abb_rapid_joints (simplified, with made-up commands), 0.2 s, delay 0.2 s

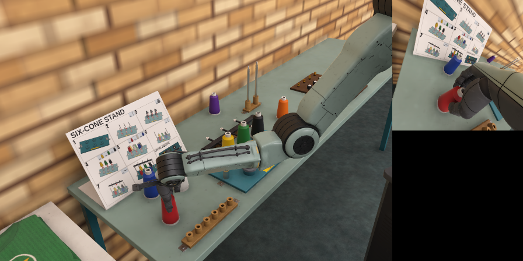R joints -80 32 59 -39 -92 91, 314 571 904, 3 -1 -100, 98 -21 3, 39, tips 20 26 148, 31 84 150, 8 84 150, -14 48 77. Torso joints 774. Base. Camera -510 750 1667, 81 -29 -52, -37 -93 -7
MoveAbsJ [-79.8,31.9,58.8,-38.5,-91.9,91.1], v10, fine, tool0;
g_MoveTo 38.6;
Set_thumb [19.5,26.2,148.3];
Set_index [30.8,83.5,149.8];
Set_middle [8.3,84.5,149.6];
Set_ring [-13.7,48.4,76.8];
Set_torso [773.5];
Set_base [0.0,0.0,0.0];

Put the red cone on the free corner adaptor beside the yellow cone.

MoveAbsJ [-79.4,30.1,65.9,-38.7,-95.8,87.5], v150, fine, tool0;
g_MoveTo 23.6;
Set_thumb [20.5,41.0,145.4];
Set_index [29.9,76.0,147.9];
Set_middle [8.3,76.5,147.6];
Set_ring [-13.7,48.9,71.8];
Set_base [-0.1,0.0,0.0];
